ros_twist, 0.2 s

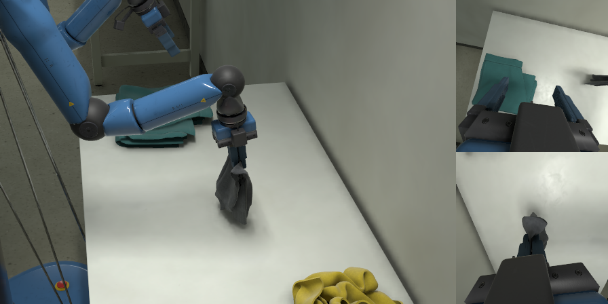R 557 -292 1024, 15 0 -99, -98 -9 -15, 8. L 464 145 1140, 52 -1 -85, -1 -100 0, 94. Base. Camera 202 -1587 1965, 20 80 -56, 97 -22 4

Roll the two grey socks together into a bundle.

right_twist: {linear: {x: 0.003, y: -0.023, z: -0.002}, angular: {x: 0.09, y: -0.04, z: -0.39}}
right_gripper: {position: 0.005}
left_twist: {linear: {x: 0.000, y: 0.000, z: 0.000}, angular: {x: 0.00, y: 0.00, z: 0.00}}
left_gripper: {position: 0.094}
cmd_vel: {linear: {x: 0.000, y: 0.000}, angular: {z: 0.00}}
